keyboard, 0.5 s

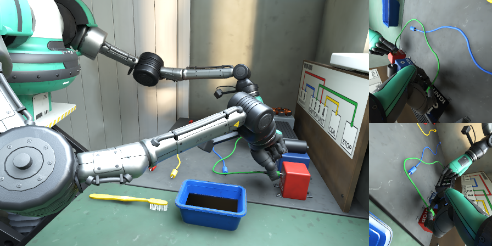R 212 290 492, 50 86 -8, 13 2 99, 3, tips 18 34 106, 18 57 108, 6 46 62, -10 43 56, -22 42 51. L 262 292 732, 59 78 21, 25 -43 87, 2, tips 18 -34 106, 18 -58 107, 7 -45 62, -10 -43 55, -23 -42 51. Base. Camera 329, 0 32 95, 100 -1 0

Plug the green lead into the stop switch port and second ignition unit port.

R> d7 s3 x3 thumb 0 8 -4 index 2 -7 -4 middle 0 -1 1 L> d11 s2 x2 thumb 0 -5 -2 index 1 4 -2
